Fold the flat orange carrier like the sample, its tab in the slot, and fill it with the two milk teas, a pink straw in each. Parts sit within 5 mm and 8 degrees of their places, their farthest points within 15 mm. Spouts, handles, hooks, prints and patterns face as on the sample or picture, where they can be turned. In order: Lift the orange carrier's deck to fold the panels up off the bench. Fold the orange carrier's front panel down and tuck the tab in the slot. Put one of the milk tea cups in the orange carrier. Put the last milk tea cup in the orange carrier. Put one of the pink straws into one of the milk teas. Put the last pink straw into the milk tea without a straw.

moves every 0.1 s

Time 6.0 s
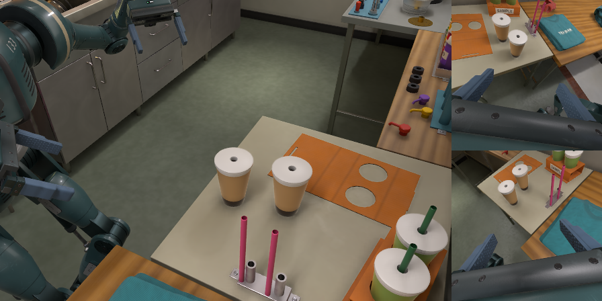C539 R436607372568564535544501410110e348606309 L461609491535563430411498454110e407632562

hold
R500497500 L500497500
R500490500e501491500 L500490500e500490500
R500483500e499481500 L500483500e499483499
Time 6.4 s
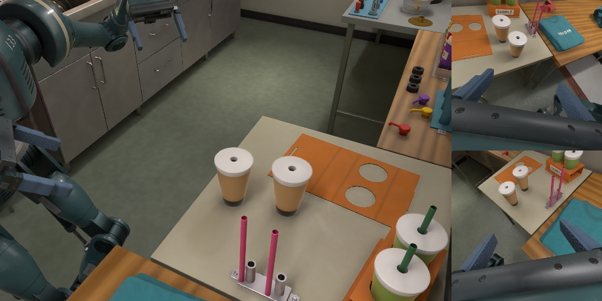C539 R436603372568564535544501410110e349605309 L461606491535563430411498454110e408630562

R500480500e498477500 L500480500e499480499
R500483500e499480500 L500482500e500482500
R500489500e499488500 L500489500e500489500
hold
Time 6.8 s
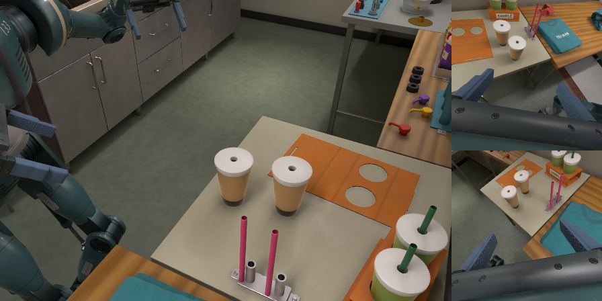C539 R436597372568564535544501410110e348597309 L461599491535563430411498454110e407623562

hold
hold
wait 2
B502502500
B506506500
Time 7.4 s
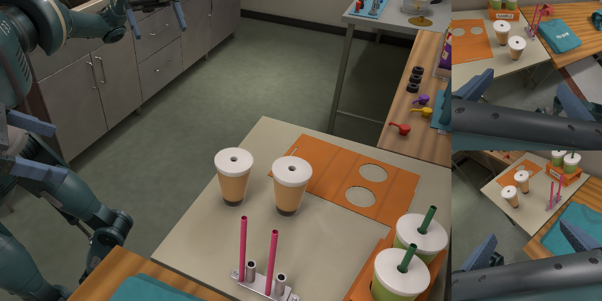C539 R436597372568564535544501410110e349597309 L462599491535563430411498454110e408623562

B512510501
B517514501
B522518501
B525522501
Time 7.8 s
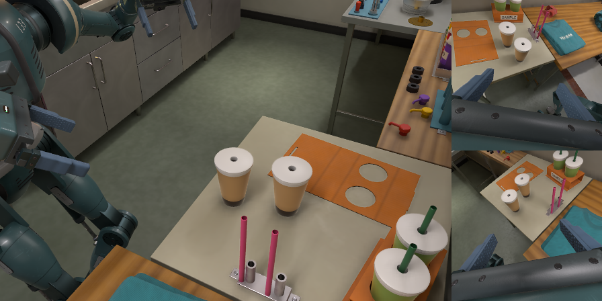C539 R444597376568564535545501410110e357597312 L470599495535563431411498454110e416623565

B529526501
B532529501
B536531501
B539533502
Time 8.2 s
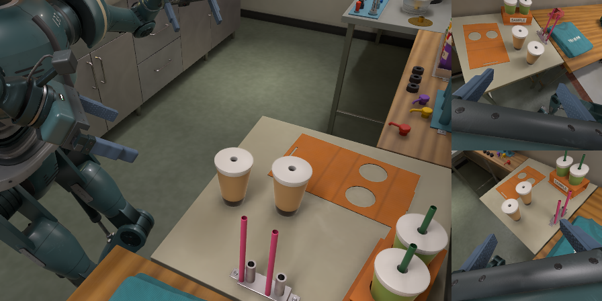C539 R462597384568564535545501411110e375597320 L487599503535563431412498453110e432623574

B540535502
B541536502
B542537502
B543537502
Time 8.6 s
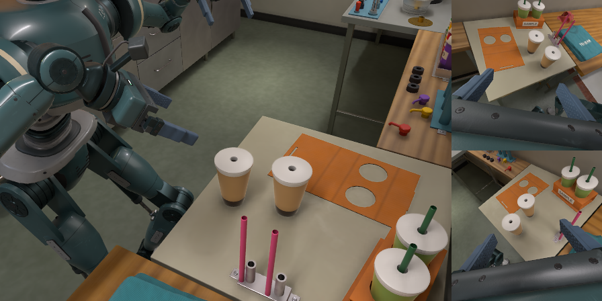C539 R484597395568564535545501411110e398597330 L508599514536563431412498453110e454623584

B542537502
B542536502
B540535501
B538533501
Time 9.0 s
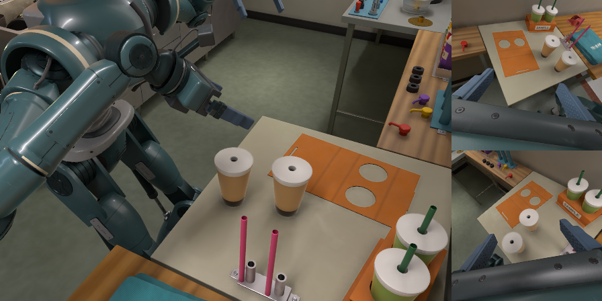C539 R507597405568564536546501411110e420597341 L531599525536563431412498452110e475623595

B536531502
B532528502
B529525501
B525522501
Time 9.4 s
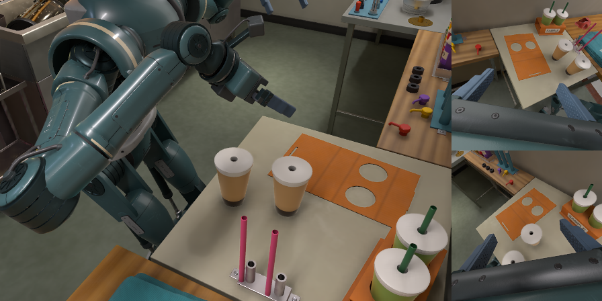C539 R525597414567564536546501411110e439597349 L548599534536563431412498452110e492623603

B520518501
B516514501
B511510500
B506505500
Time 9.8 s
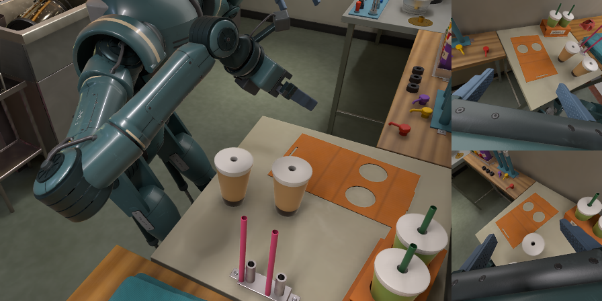C539 R534597419567564536546501411110e448597353 L557599538536563431412498452110e501623608

hold
hold
hold
hold
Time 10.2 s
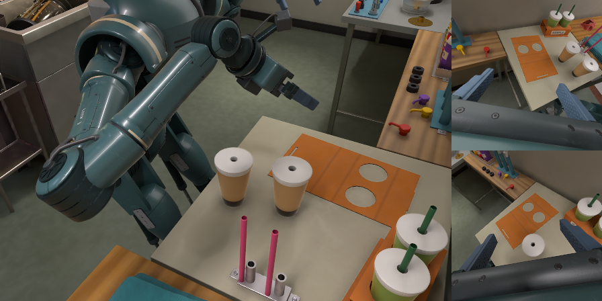C539 R534597419567564536546501411110e448597353 L557599538537563431412498452110e501623608

R503503502500502501500 L502502499498500503500
R507506503499503503460 L503503497495500507460
R511510505499505505460 L505505495492501511460
R515514507499508506460 L507507493490501515460
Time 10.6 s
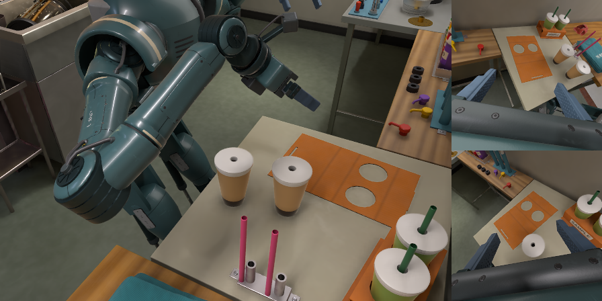C539 R537600420566567533542502409094e456599354 L558601537530561427413486453098e502623608

R520519509498510508460 L509509491487501520460
R523523511498512510468 L510510490484501525460
R526526513498514511500 L512511489483501528460
R526526513498514510500 L513511489483501529460
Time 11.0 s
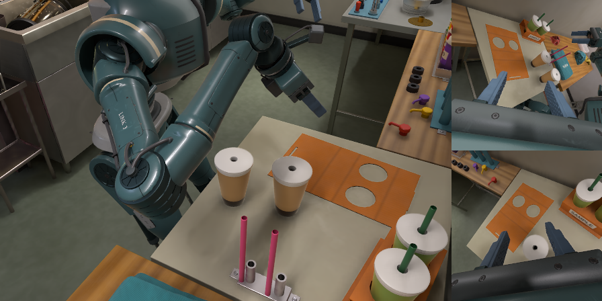C539 R545608424562576521528504404063e476603360 L562605533511552415422452460067e504622607

R525526513498513509500 L513511489484501530468
R525527513499513508500 L513511489486502530500e515508489
R525527513500514507500 L514510489487502531500e517512485
R524527512500513506500 L514510490488501531500e516514484
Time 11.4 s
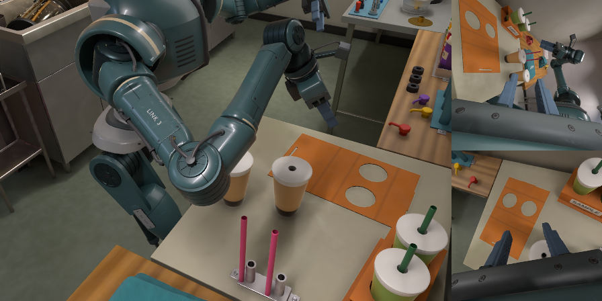C539 R558621430553585506504504400053e493606370 L569610528488528405459411480030e510625603

R524527512500513505500 L514510490489501532500
R524528513500513504500 L515510490490502533500
R524528513500512503500 L516510491491502532500
R524529512500512502500 L516511491492502533500
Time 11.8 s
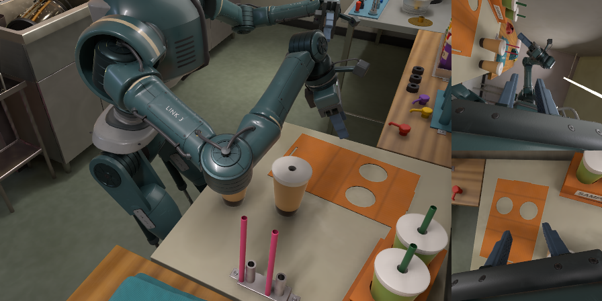C539 R569633436547588496484504401053e503610380 L575615524478503403507400495030e517631595

R524528512499512501500 L516511491493502533500
R524527512499512500500 L517511491493503533500
R524528512499512499500 L517511491494503533500
R523528512499511499500 L518512491495503533500
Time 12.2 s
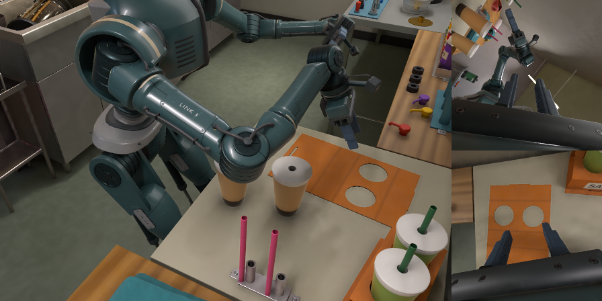C539 R580646441545588486466502406053e510614392 L583620520478481404555417504030e522636587

R521529511499511499500 L518512491496502533500
R521530510498511498500 L519513491496502534500
R519529509498509498500 L520512491496503534500
R515527508498507498500 L520513490497503534500
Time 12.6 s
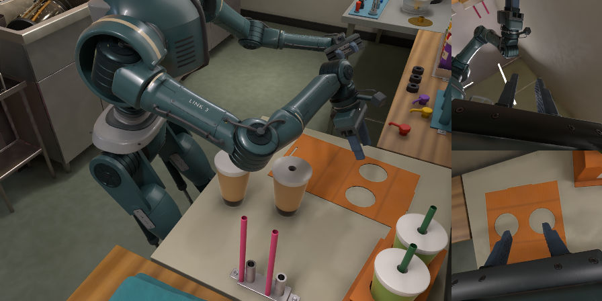C539 R589659446544587476451501413053e515618404 L591625516489465407590456506030e524639581

R511522505499506499500 L520514490498502533500
R508517504499504499500 L521515490498502534500
R505511503499502499500 L521515490498502534500
R503506502 L521516490498501534500
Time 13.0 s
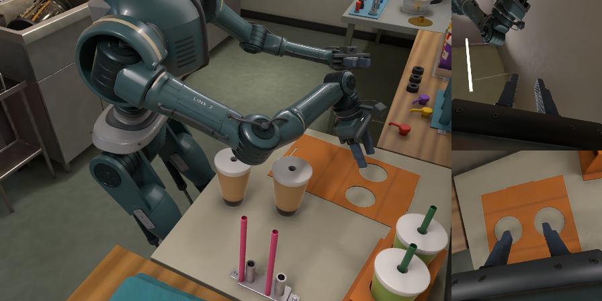C539 R593666448543586472446500416053e516621410 L599631512503460408600500504030e525640578

R501502500500501500500 L522517490498500534500
R500501500 L523518490498499534500
L523518489499498534500
L522518489499498532500
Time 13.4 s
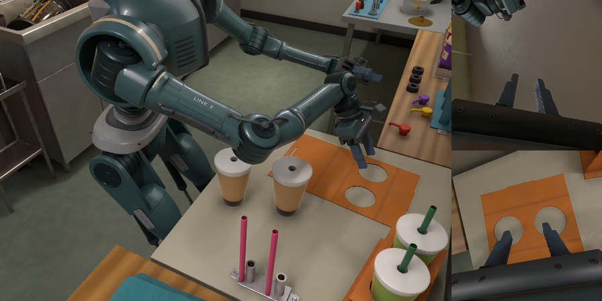C539 R594667448543586471445500417053e516621411 L610640507527466410583556504030e525641577

L520517491499497528500
L517515493499497524500
L512511495499498519500
L509507496500498513500
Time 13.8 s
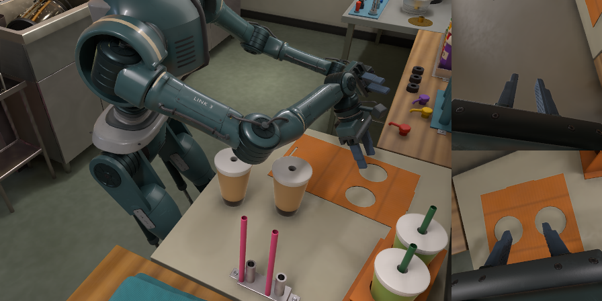C539 R594667448543586471445500417053e516621411 L617647503541477412557582505030e526640576

L505504498500499507500
L502502499
hold
hold
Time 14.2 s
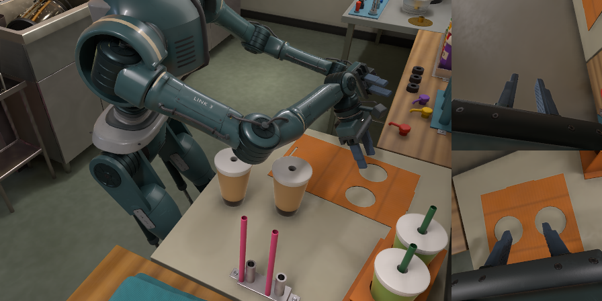C539 R594667448543586471445500417053e516621411 L619648503544480412551586506030e527640576

hold
hold
R502506498501500501500
R504514497502500503500
R507525495503500504500
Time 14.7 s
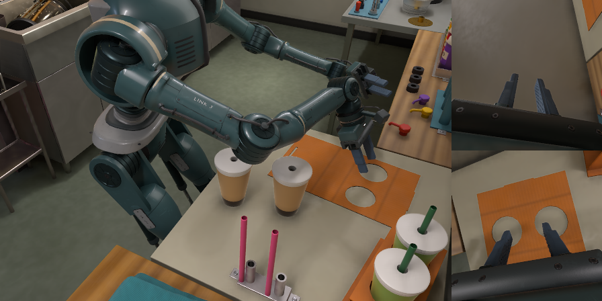C539 R595671447540587473445500417053e516621412 L619648503544480412551586506030e527640576

R510533494504499505500
R509533494504499505500
R506528496503500504500
R503520498
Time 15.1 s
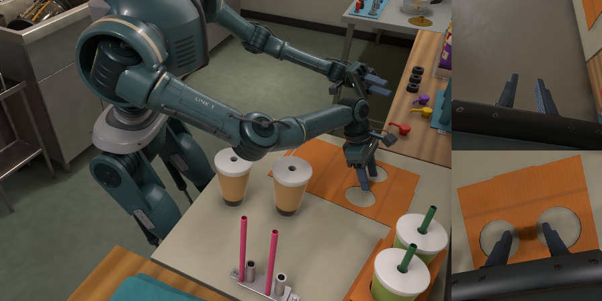C539 R599684445534591478445500416053e516624417 L619648503544480412551586506030e527640576

R501513499500500501500
R500507500
R500508499500500501497
hold
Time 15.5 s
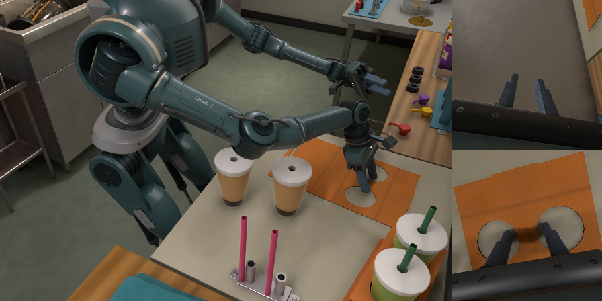C539 R599685445534591478445500416051e516624419 L619647503544480412552585506030e527640576

R500508499500500501497
R500508498500500501497
hold
R499508498500500500497
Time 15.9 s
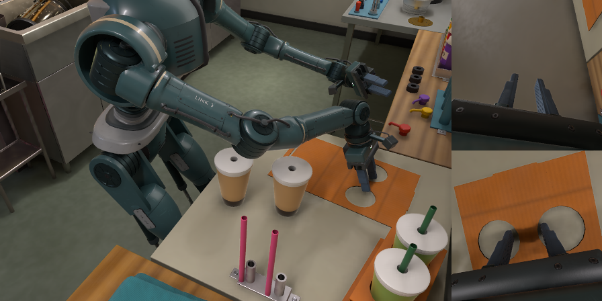C539 R599685445534591478445500416046e516624419 L619647503544479412552585506030e527640576

hold
R500508498500500501497
hold
R500508498500500501497
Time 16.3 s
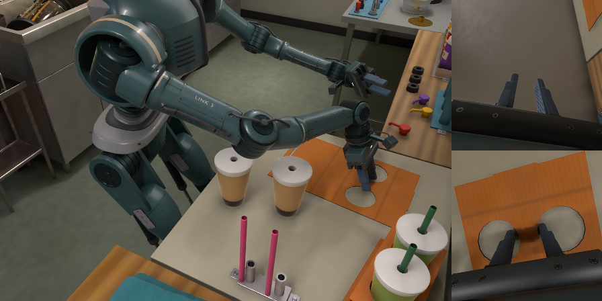C539 R599685445534591478446500416042e516624419 L619647503544479412552585506030e527640576

hold
R499508498500501500497
hold
R499508498500500501497
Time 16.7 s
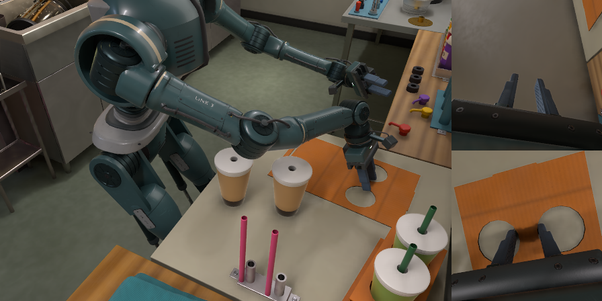C539 R599685445535591478445500416037e516624419 L619647503544479412552585506030e527640576

R499508498500500501500
R499508498500500500497
hold
R500508499500500501497
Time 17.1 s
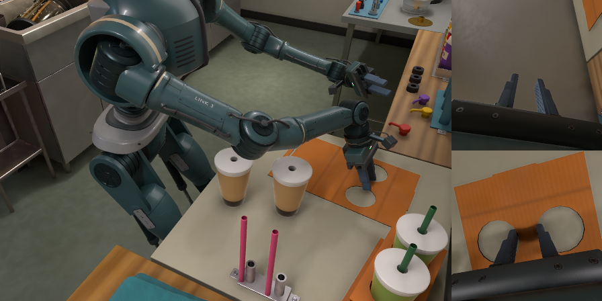C539 R599685445535591478445500416033e516625419 L619647503544479412552585506030e527640576

hold
R500508499500500501497
hold
R500508498500500501497
R500508498500500501497
R500508498500500501497
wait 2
R501504500500499500500 L503499499
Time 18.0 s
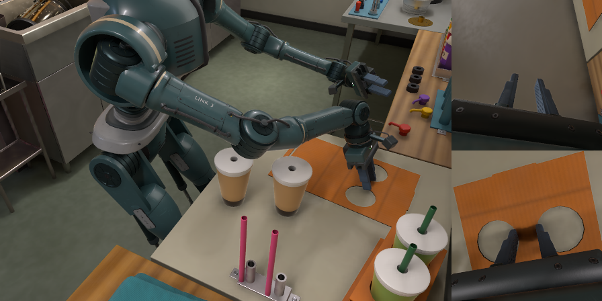C539 R599685445534591478446500416032e516624419 L619647503544479412552585506030e527640576

R503499502499498499500 L504497499
R508489506497494496497 L503496499
R512479511496490493500 L502496500
R514473515496488491500 L501497500
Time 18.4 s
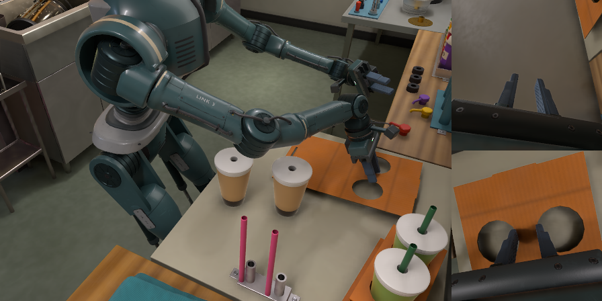C539 R603679448544587478455500410032e517623418 L620646503544480412552586506030e528639576

R515472517496486489497 L500499499500499501500
R514472518496485489497e503488492
R513473518496485489497e504485491 L500500500500500500500e499502498
R511475518497485488497 Le499502497
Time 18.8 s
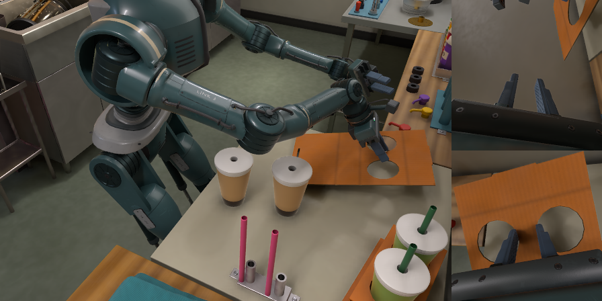C539 R608669455560579484474500403032e519618415 L620645502544480413551586506030e527639576

R509476517498485488497
R507476516499485488497
R505478516499486489500
R504481514499487489500 L502500497
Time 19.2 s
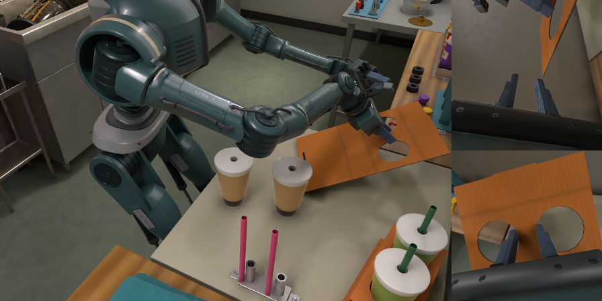C539 R611657464576565500499500400032e518616410 L620645502544480413551586506030e527639576

R502483512500487490500 L505498492
R501487509501491493500 L509496485
R501492505501495496497 L513495479
R501496503500497498497 L515495476
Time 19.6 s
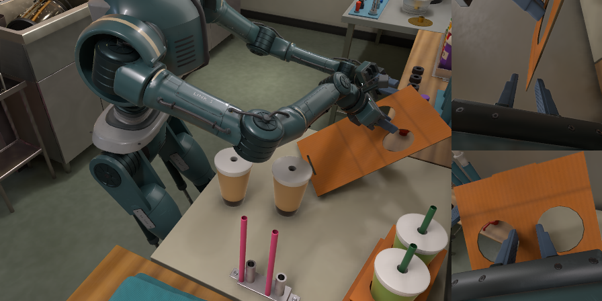C539 R611653467581557509511501401032e517615406 L625644495544480413551586506030e531639570

R500499500500499499497 L514494477
R500500499500500500497 L510495483
R500501500500500500497 L506497489500500500497
R500500500500500500497 L503499495
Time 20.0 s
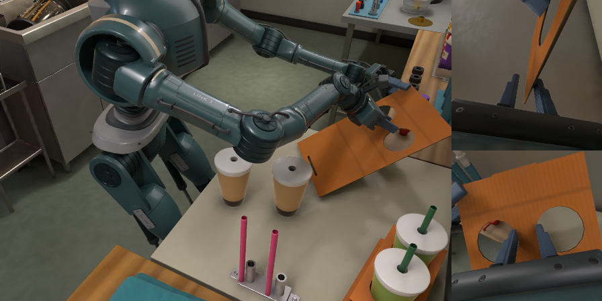C539 R611652467582557510512500401032e517615406 L629642488544480413551586506027e536637563

R500500500500500500497 L501500498500500500497
R500500499500500500497
R500500500500500500497 L500500500500500500497
R500501500500500500497
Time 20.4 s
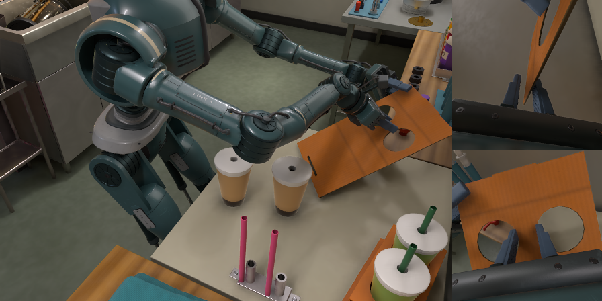C539 R611652467582557510512500401032e517615406 L629642488544480413551586506021e536637562

L500500500500500500497
R500500500500500500497
R500500500500500500497 L500500501500500500497
hold
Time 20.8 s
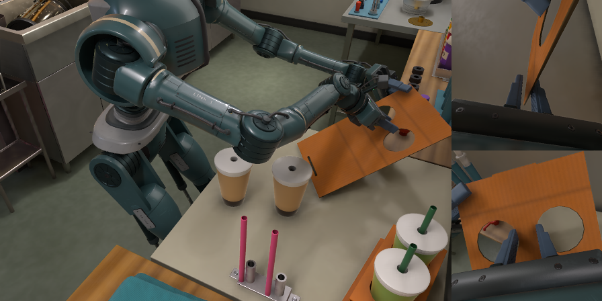C539 R611653467582557510512500401032e517616406 L629642488544480413551586506015e536637562

R500500500500500500497 L500500500500500500497
hold
L500500500500500500497
hold
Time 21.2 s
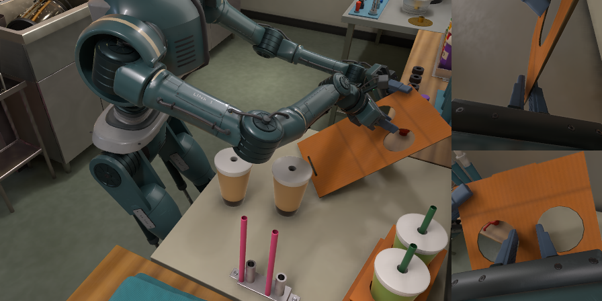C539 R611653467582557510512500401032e517616406 L629642488544480413551586506009e536637562

L500500500500500500497
hold
R500501500500501501511 L500499500500500500497
hold
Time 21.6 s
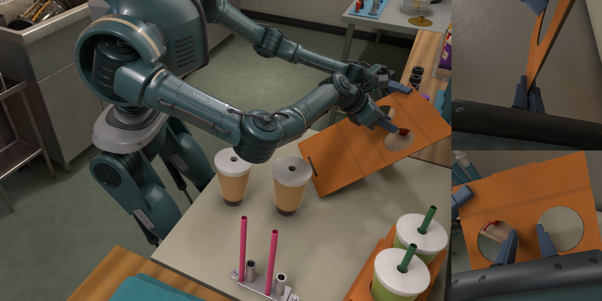C539 R611653467582557510511500401037e517616406 L629642488544480413551586507002e536637563

R500500500
L500500500500500500506
hold
R498496499500499500500
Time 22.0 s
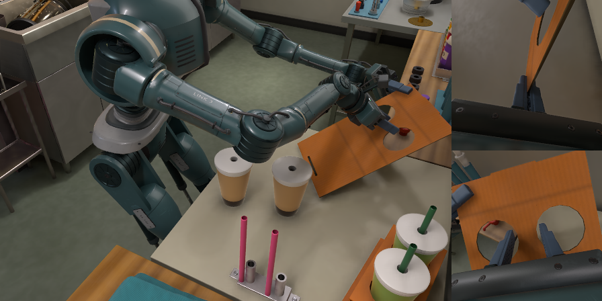C539 R611652467581557510511501401043e517615406 L629642488544480412551586507002e536637563

R494493498500497501497 L500500500
R488489493499493503500
R483489489498487506497
R478496484498480508500
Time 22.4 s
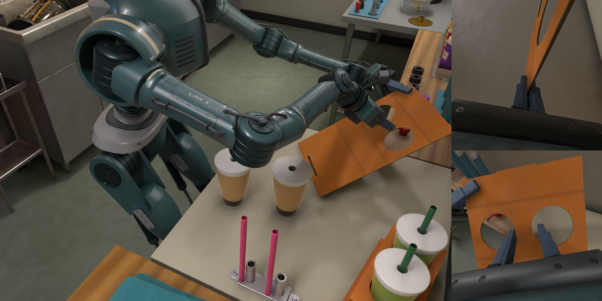C539 R605648463575563520526500403037e515611398 L629642488544480412551585507002e536637563

R474505481497475509497
R472513478497473508500
R471519477497472506497
R472521477499472503500
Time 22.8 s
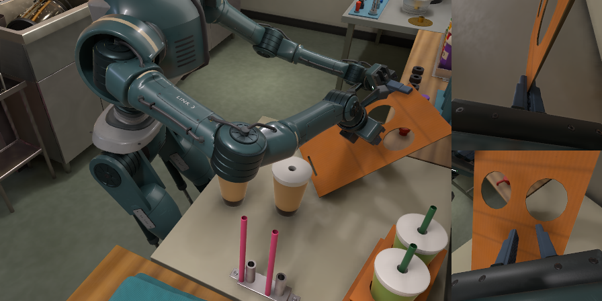C539 R593655454555571544562500421031e507606383 L629642488544480412551585507002e536637563

R473521478500473500497
R473522478502474498500
R473524479505474497497e475534490
R474525480507474496500
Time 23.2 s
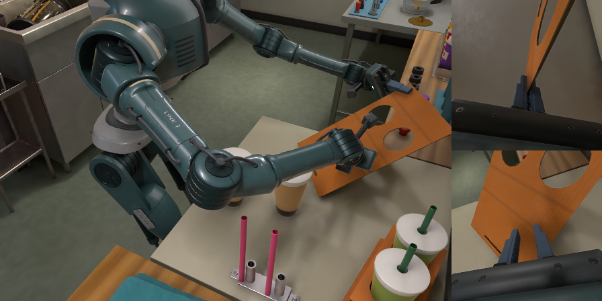C539 R583663445539568563585501447025e496615375 L629642488544480412551586507002e536637563

R475527480508475496497
R481524484508479496500
R488519491506485497497
R495512496503492498500
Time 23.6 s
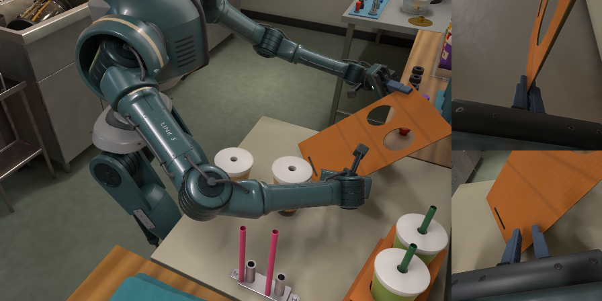C539 R574673438520558579597500476019e492626378 L629642488544480413551585507002e536637563

R499507499501497499497
hold
R500503500499500501497
hold
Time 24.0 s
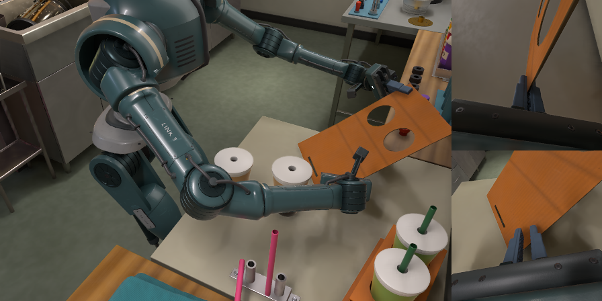C539 R574674438519557580597500477013e492627379 L629642488544480413551585507002e536637563

hold
hold
R501504500 L499499500499500498500
R502508500 L498499500500500495500
R503512500 L495499499501500488500
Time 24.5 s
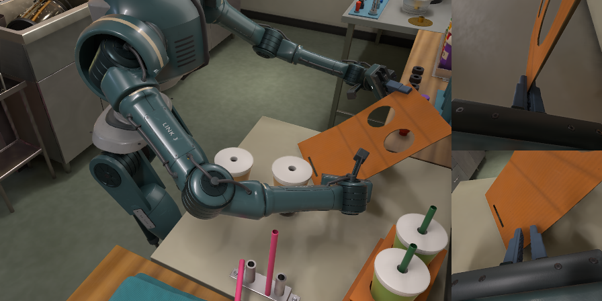C539 R575676438519557580597500477013e493627380 L628642488543479412557582508002e536637562

R503516500 L492498499501500482500
R503517500 L489498499501500479500
R501518500 L486499498501500477500
R502516500 L483500498501500477500
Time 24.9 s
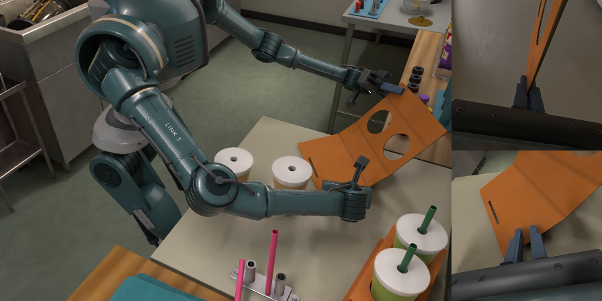C539 R576681438519557580597500478013e495629383 L623642487534470411580559511002e535640559

R502516500 L480501498501500476500
R501512501 L477498497501500475500
R499509500 L476496497502500473500
R499507499 L475493497502500471500
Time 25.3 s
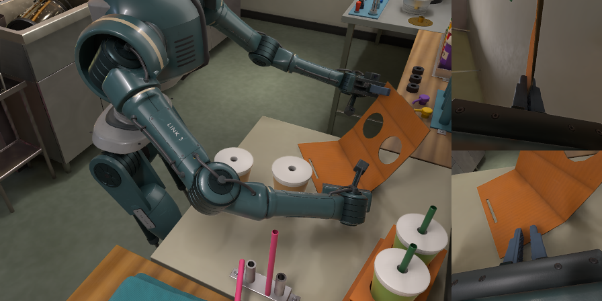C539 R577684438519557580597500478013e496631385 L613640486520462410596524512002e533643559

L474493497503500470500
L473494496503500469500
L474497496503500469500
L474499496503500470500
